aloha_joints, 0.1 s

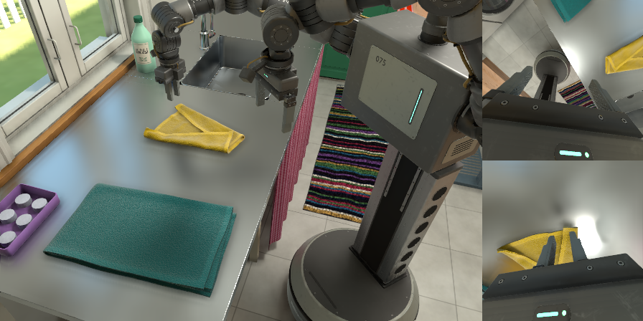R joints 110 54 -129 66 -74 20 -21, 537 -588 75, 0 0 -100, -86 -52 0, 27. L joints 149 -14 -131 90 -27 56 -154, 453 -59 299, 0 0 -100, 0 -100 0, 110. Torso joints 753. Camera 862 563 821, -34 -66 -67, -89 46 1
[2.606, -0.240, -2.280, 1.579, -0.476, 0.982, -2.688, 1.00, 1.928, 0.949, -2.247, 1.154, -1.297, 0.340, -0.359, 0.25, 0.753]

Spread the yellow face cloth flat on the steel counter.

[2.605, -0.241, -2.281, 1.576, -0.476, 0.983, -2.689, 1.00, 1.865, 0.961, -2.234, 1.163, -1.243, 0.318, -0.341, 0.25, 0.753]
